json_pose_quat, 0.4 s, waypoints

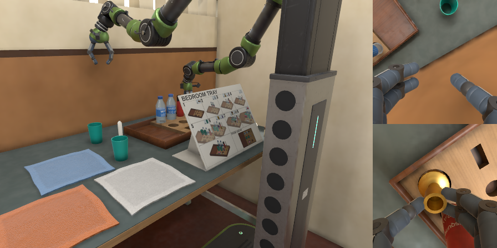R 659 -220 89, -4 1 -100, -92 39 4, 18, tips 0 -20 145, 12 17 146, -12 15 146. L 757 277 373, 0 0 -100, 59 81 0, 42, tips 0 30 146, 12 -29 146, -12 -29 147. Base. Camera -427 836 448, 69 -66 -31, -69 -72 0
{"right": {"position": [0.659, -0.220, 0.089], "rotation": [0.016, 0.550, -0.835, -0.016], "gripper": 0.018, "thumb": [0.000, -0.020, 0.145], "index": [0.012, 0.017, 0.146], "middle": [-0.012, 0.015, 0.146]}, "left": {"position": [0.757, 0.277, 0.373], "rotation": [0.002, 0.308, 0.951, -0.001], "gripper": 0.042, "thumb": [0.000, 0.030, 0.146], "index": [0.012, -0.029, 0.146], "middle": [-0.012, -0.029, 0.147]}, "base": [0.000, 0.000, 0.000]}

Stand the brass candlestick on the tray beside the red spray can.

{"right": {"position": [0.658, -0.220, 0.089], "gripper": 0.022, "thumb": [0.000, -0.022, 0.145], "index": [0.012, 0.019, 0.146], "middle": [-0.012, 0.017, 0.146]}, "left": {"thumb": [0.000, 0.029, 0.146], "index": [0.012, -0.028, 0.147], "middle": [-0.012, -0.028, 0.147]}}
